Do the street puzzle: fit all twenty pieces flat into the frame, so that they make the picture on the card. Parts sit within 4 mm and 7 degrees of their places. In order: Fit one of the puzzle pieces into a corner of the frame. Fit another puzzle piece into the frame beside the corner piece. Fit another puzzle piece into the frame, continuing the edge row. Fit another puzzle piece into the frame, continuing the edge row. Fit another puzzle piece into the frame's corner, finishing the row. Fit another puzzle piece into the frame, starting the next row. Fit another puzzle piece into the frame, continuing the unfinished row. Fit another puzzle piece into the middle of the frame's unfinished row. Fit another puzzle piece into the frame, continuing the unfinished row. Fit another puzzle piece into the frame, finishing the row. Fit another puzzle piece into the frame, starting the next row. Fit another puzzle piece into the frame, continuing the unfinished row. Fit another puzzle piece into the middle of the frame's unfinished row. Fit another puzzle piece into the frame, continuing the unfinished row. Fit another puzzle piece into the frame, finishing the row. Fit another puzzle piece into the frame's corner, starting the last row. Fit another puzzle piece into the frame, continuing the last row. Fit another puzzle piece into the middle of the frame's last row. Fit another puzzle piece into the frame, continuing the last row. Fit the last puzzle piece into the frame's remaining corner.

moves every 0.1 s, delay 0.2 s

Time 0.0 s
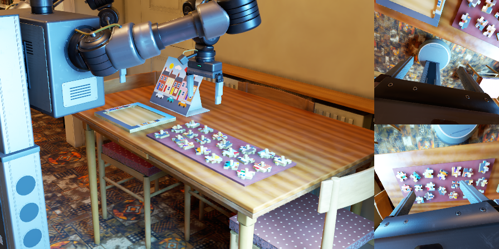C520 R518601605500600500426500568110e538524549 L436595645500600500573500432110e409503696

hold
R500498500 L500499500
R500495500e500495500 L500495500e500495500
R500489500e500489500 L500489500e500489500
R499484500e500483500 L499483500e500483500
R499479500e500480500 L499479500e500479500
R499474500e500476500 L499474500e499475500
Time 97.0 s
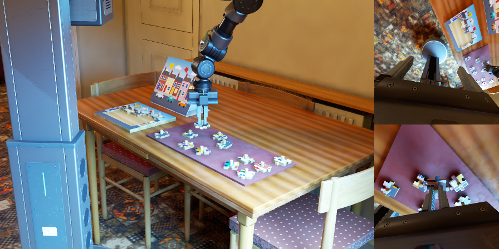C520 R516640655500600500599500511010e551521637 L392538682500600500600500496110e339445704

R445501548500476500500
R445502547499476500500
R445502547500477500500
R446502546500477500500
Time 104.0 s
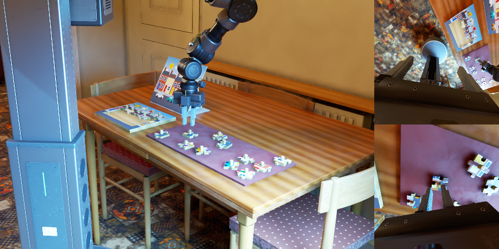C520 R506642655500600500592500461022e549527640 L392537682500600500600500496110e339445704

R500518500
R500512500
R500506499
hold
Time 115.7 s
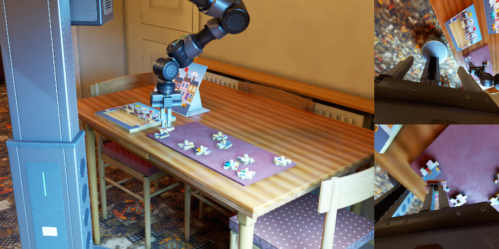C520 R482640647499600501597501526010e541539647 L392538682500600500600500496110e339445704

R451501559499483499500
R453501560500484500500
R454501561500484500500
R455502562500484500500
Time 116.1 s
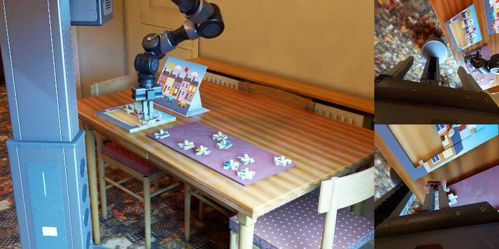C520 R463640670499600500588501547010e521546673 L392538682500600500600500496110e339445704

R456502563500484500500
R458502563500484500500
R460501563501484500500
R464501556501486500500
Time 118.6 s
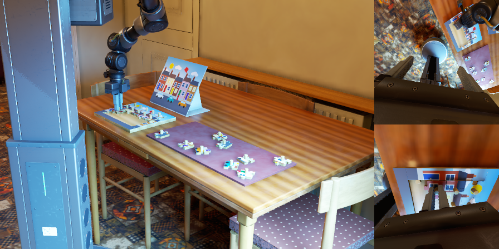C520 R427650723500600500557500582010e471545698 L392538682500600500600500496110e339445704

R500502500500500500512
hold
hold
R500500500
R500498500
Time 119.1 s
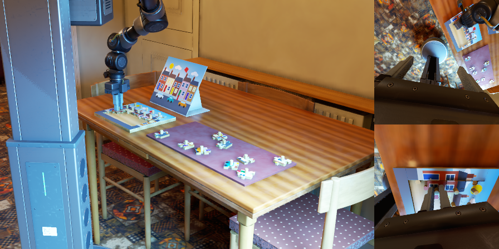C520 R427650723500600500557500582021e470545698 L392538682500600500600500496110e339445704

R500491500
R501483500
R504480497500501500500
R510482492500502500500
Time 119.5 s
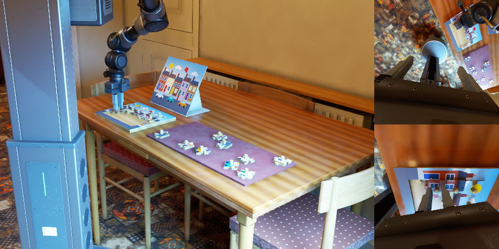C520 R427648723500600500557500582022e471545698 L392538682500600500600500496110e339445704

R519487485500505500500
R529492477500507500500
R540496467499510500500e549499487
R548498461499512500500e556499481
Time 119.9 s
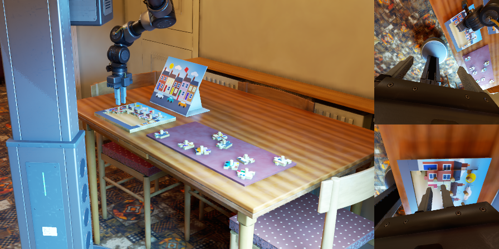C520 R432642720500600500561500580022e479542699 L392538682500600500600500496110e339445704

R553498457500514500500e560499475
R555499455500514500500
R556499454499514500500
R556498455499514500500
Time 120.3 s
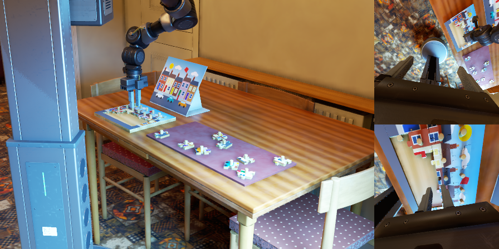C520 R451641704500600500573500568022e499541692 L392538682500600500600500496110e339445704

R556499455500514500500
R557499454500514500500
R557499454500514500500
R556499454499514500500
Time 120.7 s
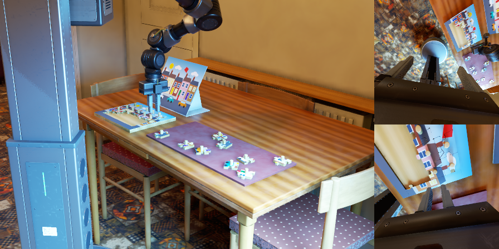C520 R472640687500600500585500553022e522540677 L392538682500600500600500496110e339445704

R557499454500515500500
R556499454500515500500
R557499454500515500500
R556500455500514501500
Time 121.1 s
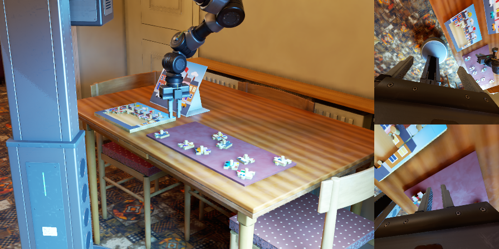C520 R494640669500600500593500536022e540533656 L392538682500600500600500496110e339445704

R557500454500514500500
R557500455500514500500
R557500454500514500500
R557501454500514500500
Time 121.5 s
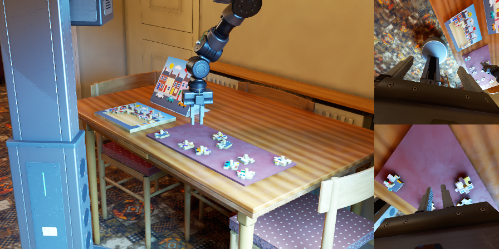C520 R516640651500600500599500517022e551522635 L392538682500600500600500496110e339445704

R556501454500514500500
R557501455500515500500
R556501455500514500500
R556501455501514500500
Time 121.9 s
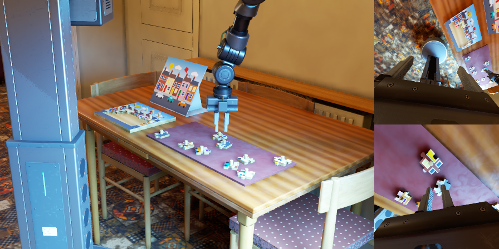C520 R538640633500600499600500498022e555512622 L392538682500600500600500496110e339445704

R557501453500514500500
R556501454500514500500
R554502456500514499500
R551502458500513499500
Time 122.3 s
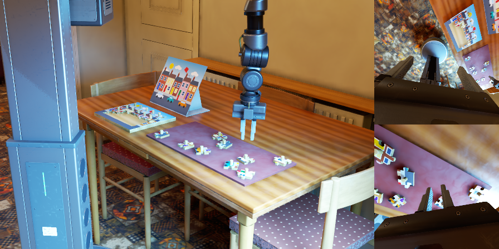C520 R560641615499600499598501479022e556508617 L392538682500600500600500496110e339445704

R544501464500511499500e496522498
R537501470500509500500
R526502481500507500500
R516505487500504499500
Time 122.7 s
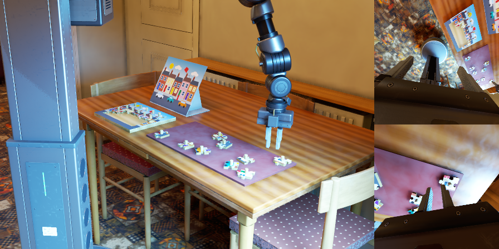C520 R579642599499600499593500463022e555514615 L392537682500600500600500496110e339445704

R507511494500502499500
R501518497
R500520500
R500517500
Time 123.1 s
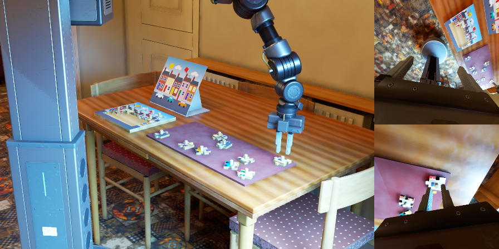C520 R585644595499600500591500458022e553522614 L392538682500600500600500496110e339445704

R501509500
R499504500
hold
hold
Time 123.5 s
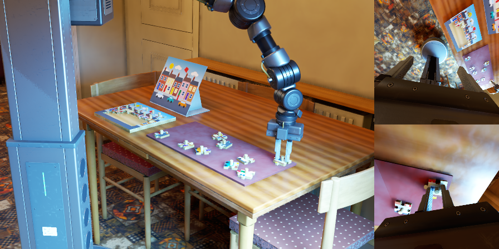C520 R585650595499600499591500458022e550530613 L393538682500600500600500496110e339445704

hold
R500500500500500500478
hold
hold
R500499500
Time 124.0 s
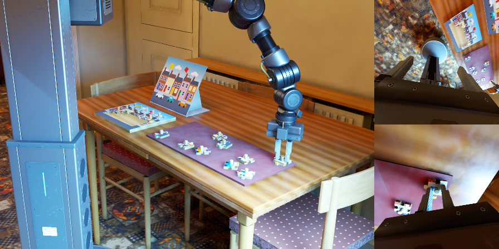C520 R585650594500600499591500458022e550530612 L392538682500600500600500496110e339445704

hold
hold
R500498500
R500491500
R499483500
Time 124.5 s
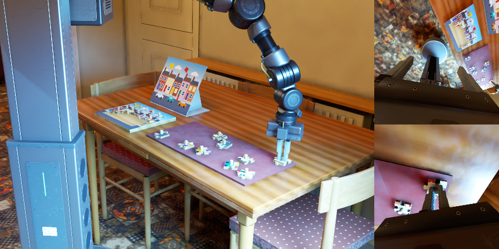C520 R585650594500600499591500458010e550530612 L392538682500600500600500496110e339445704

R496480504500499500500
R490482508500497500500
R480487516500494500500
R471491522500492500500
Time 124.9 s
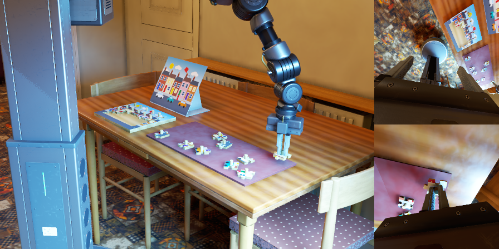C520 R584644595500600500591500459010e552523614 L392538682500600500600500496110e339445704

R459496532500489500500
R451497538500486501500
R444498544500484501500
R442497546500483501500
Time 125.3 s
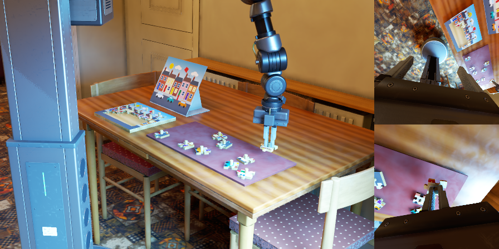C520 R572641605501600500595499470010e555512616 L392538682500600500600500496110e339445704

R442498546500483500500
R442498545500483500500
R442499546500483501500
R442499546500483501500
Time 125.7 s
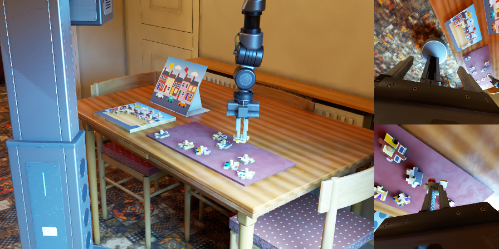C520 R550640623500600500600500492011e556508618 L392538682500600500600500496110e339445704

R442499546500483500500
R441499546500483500500e492524532
R441499546500483500500e488528539
R442500546500484500500e485528544
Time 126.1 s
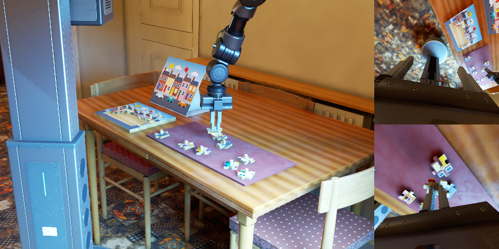C520 R527640640500600500599500515010e555513624 L392538682500600500600500496110e339445704

R442500545500484500500
R442500545500483500500
R442501546500483500500
R442501546499483500500
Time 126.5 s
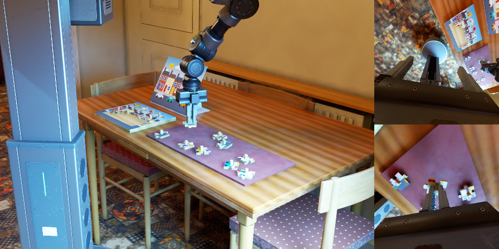C520 R505640658500600500593500537010e550524640 L392538682500600500600500496110e339445704

R442501546499483500500
R441501546500483500500e451519560
R442501545500483500500
R441501546500483500500
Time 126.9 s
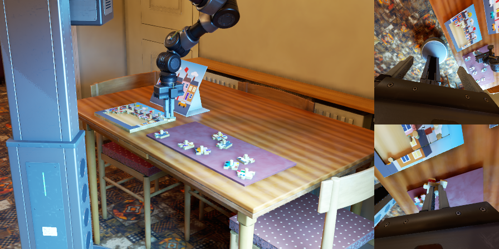C520 R483640677499600500582501557010e536535662 L392538682500600500600500496110e339445704

R442501545500484500500
R442502545500484500500
R443502544501483500500
R447501541501484500500
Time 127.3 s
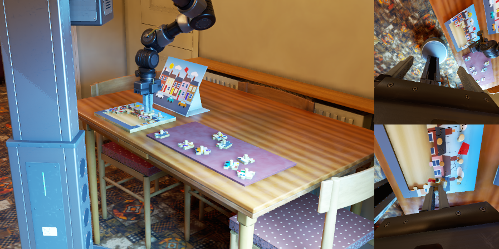C520 R460641694500600499567501574010e516540682 L392538682500600500600500496110e339445704

R454501536501487500500
R462501530500489500500
R474502520500492500500
R484503513500495500500
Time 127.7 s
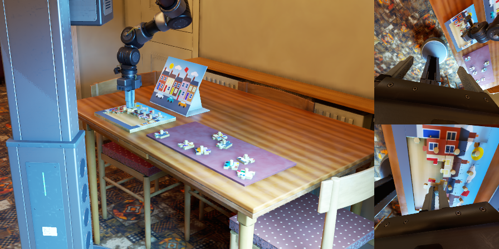C520 R441642710500600500551500586010e494541695 L392538682500600500600500496110e339445704

R493508505
R498511502
R500511500
R500509500
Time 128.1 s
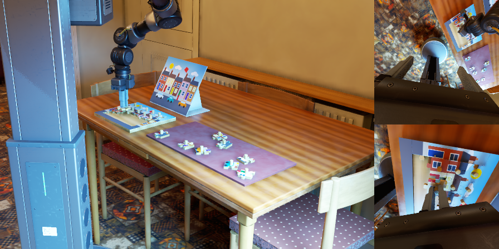C520 R435644715500600499545501589010e484541698 L392538682500600500600500496110e339445704

hold
hold
R500500500
hold
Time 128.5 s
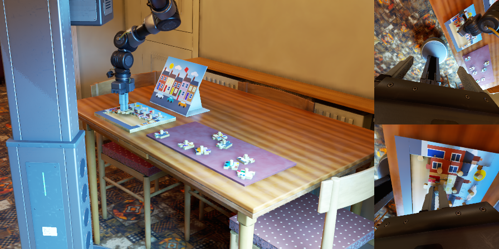C520 R435647715500600499546501589010e483544697 L392538682500600500600500496110e339445704

hold
R500501500500499500500
R500503500501498500500
R500505500501497500500
R501506500500498500500
R501506500
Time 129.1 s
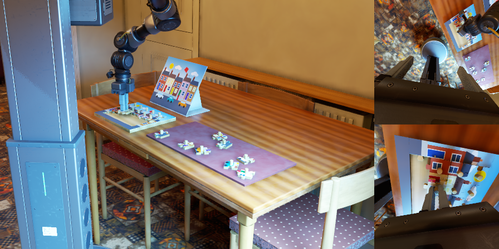C520 R435648715500600500544500590010e483544697 L392538682500600500600500496110e339445704

R500508500
R500508500
R500500501
hold
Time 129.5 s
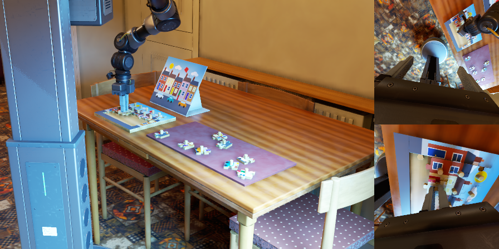C520 R435648715500600500543500590010e482544697 L392537682500600500600500496110e339445704

hold
R500501500
hold
hold
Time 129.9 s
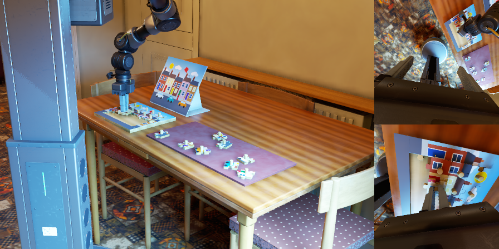C520 R435648715500600499543501590010e483544697 L392538682500600500600500496110e339445704

R500499500
R500497500499500499500
R500496500496500494500
R499497500493499489500
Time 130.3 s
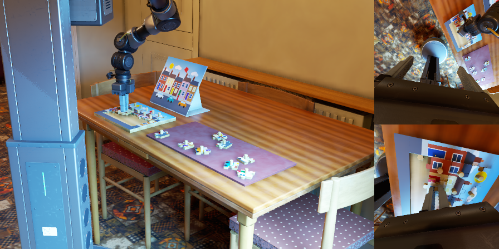C520 R435648715500600500543500590010e482544697 L392538682500600500600500496110e339445704

R499498499494499490500
R499498500
hold
hold
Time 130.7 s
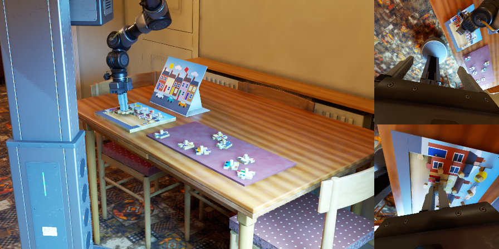C520 R435647715510599493542502591010e473543699 L392538682500600500600500496110e339445704

hold
hold
hold
R499501500
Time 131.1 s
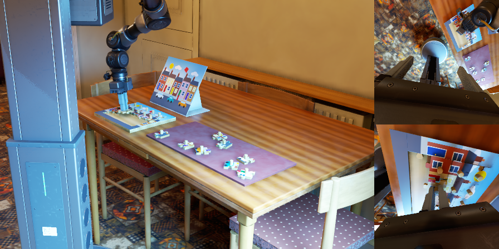C520 R435647715511599493542502591010e473543699 L393538682500600500600500496110e339445704

R500502499
R501503499
R501504499
R500505500
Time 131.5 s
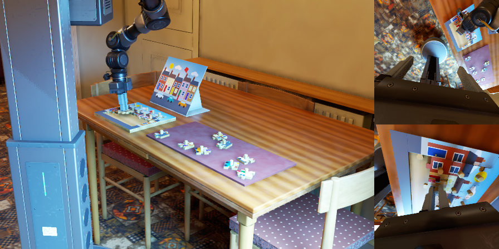C520 R435647715511599493542502591010e473543699 L392538682500600500600500496110e339445704

R499506500
R499505500
R500504500
hold
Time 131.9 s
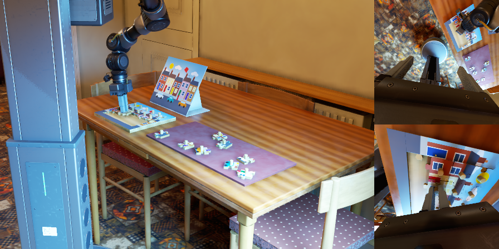C520 R435649715511599493542502591010e472544699 L392538682500600500600500496110e339445704

R501502500
hold
hold
R501502500500500500500
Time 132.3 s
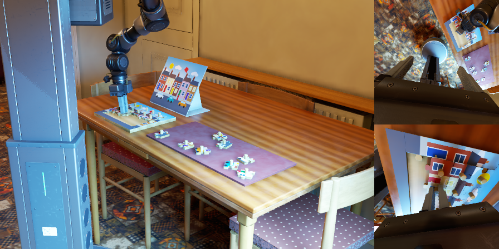C520 R435650715511599493542502591010e471545698 L392537682500600500600500496110e339445704

hold
hold
R500500500
hold
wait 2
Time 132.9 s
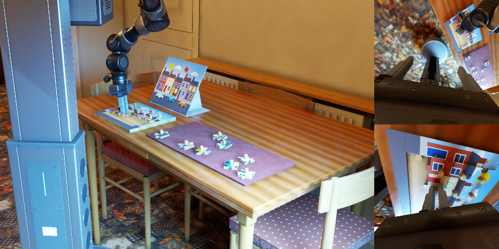C520 R435650715510599494542501591010e472545698 L392538682500600500600500496110e339445704

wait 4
R500500500500500500512
hold
hold
hold
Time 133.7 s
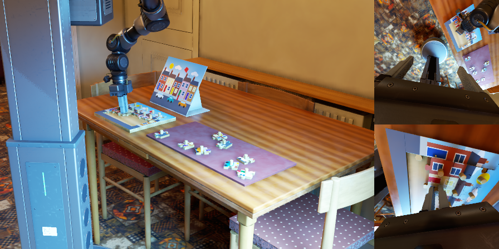C520 R435650715511599493542502591010e472545698 L392538682500600500600500496110e339445704

R500498500501500501500
R499491501504500507500
R499484501507500511500
R504481498506503509500
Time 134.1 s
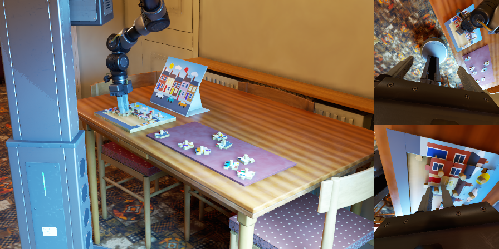C520 R435649715510599494542501591022e472545698 L392538682500600500600500496110e339445704

R511483493503506504500
R522487486500511501500
R531492479499516500500
R544495471499523500500
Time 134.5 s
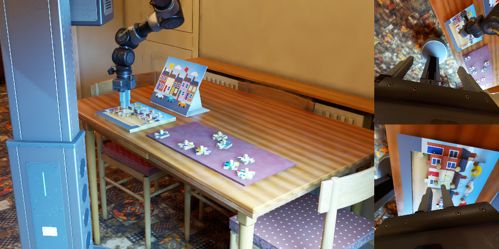C520 R437643713500600501547499588022e486542697 L393538682500600500600500496110e339445704

R552497466500527500500
R561497461500530500500
R562498459500531500500
R561498460500531500500
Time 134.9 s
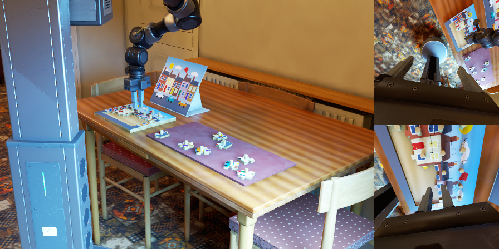C520 R454641702500600500572500570022e504541690 L392538682500600500600500496110e339445704

R561499460500532500500
R561500460499531500500
R562500460499531500500
R562501460500531500500
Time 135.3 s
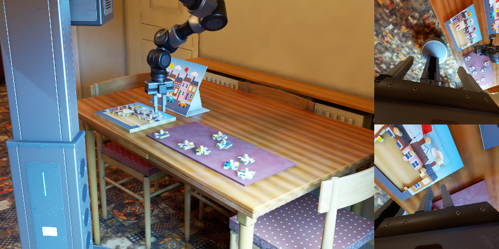C520 R478640686500600500594500534022e527539672 L392538682500600500600500496110e339445704

R563501460500532500500e538474447
R562502460500532500500e532472450
R560502461500531500500
R560503460500531500500
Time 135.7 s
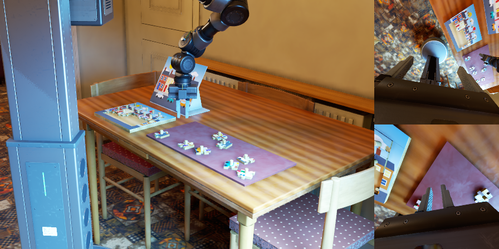C520 R502640671500600500600500492022e543531651 L393538682500600500600500496110e339445704

R557502463501529500500
R549502469501525500500
R539502475500520500500
R526503483500513500500
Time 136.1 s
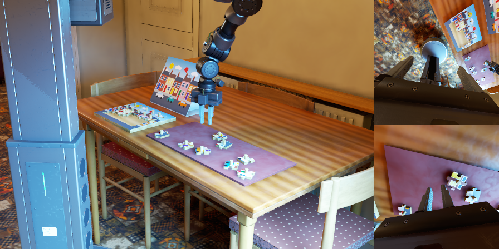C520 R525641656500600500588500453022e552521634 L392538682500600500600500496110e339445704

R516505490500508500500
R507512495
R502518499
R499520499
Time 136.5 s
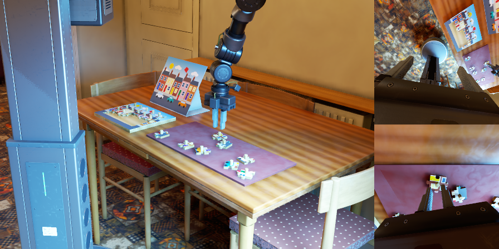C520 R535643649500600500579500439022e554517628 L392538682500600500600500496110e339445704

R500516500
R500509500
hold
hold
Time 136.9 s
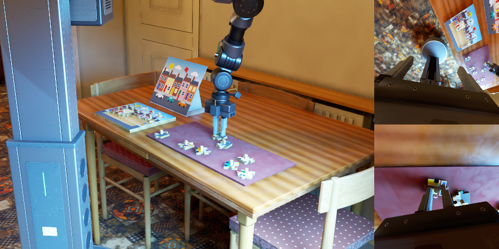C520 R535650649500600500579500439022e552522630 L392538682500600500600500496110e339445704

R500500500500500500478
R500500500
hold
hold
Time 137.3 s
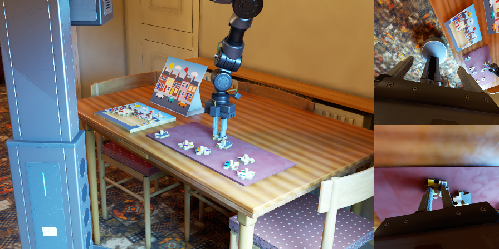C520 R535650649500600500579500439022e552523630 L392538682500600500600500496110e339445704

hold
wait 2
R500494500
R500485500
R497479502500499500500
